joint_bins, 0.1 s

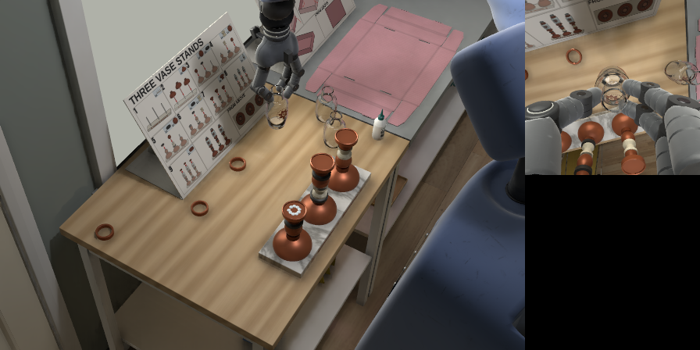R joints 110 37 -118 98 -74 12 -118, 801 -259 218, 0 -3 -100, -4 -100 3, 23, tips 0 -24 176, 15 22 178, -15 20 178. Torso joints 766. Base. Camera -178 660 1399, 50 -45 -74, -66 -75 1

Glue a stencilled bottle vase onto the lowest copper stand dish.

130 126 132 138 125 129 134 13 128 128 128 128 128 128 128 128 128 128 128 128 128
